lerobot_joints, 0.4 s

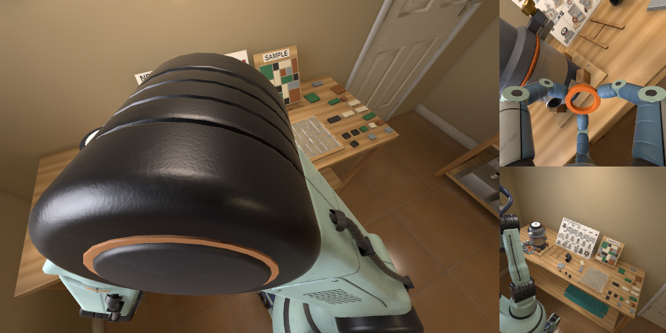R joints -66 26 122 -86 63 -51, 335 327 116, 79 -19 -58, -61 -16 -78, 47, tips 0 -31 132, 27 16 132, -27 16 133. Torso joints 180. Base. Camera 42 180 637, 50 -23 -83, -42 -91 0
{"j1.pos": -66.0, "j2.pos": 25.6, "j3.pos": 122.4, "j4.pos": -85.7, "j5.pos": 63.1, "j6.pos": -50.5, "grip.pos": 33, "thumb_x.pos": 0.0, "thumb_y.pos": -31.5, "thumb_z.pos": 132.4, "index_x.pos": 27.1, "index_y.pos": 15.7, "index_z.pos": 132.3, "middle_x.pos": -27.4, "middle_y.pos": 15.9, "middle_z.pos": 132.7, "t1.pos": 180.0, "forward.pos": 0.0, "left.pos": 0.0, "turn_left.pos": 0.0}

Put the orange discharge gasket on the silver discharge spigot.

{"j1.pos": -67.0, "j2.pos": 27.1, "j3.pos": 123.6, "j4.pos": -93.4, "j5.pos": 64.4, "j6.pos": -65.8, "grip.pos": 32, "thumb_x.pos": 0.0, "thumb_y.pos": -31.2, "thumb_z.pos": 132.3, "index_x.pos": 26.5, "index_y.pos": 15.3, "index_z.pos": 132.1, "middle_x.pos": -27.5, "middle_y.pos": 15.3, "middle_z.pos": 132.5, "t1.pos": 180.0, "forward.pos": -0.1, "left.pos": 0.0, "turn_left.pos": 0.0}
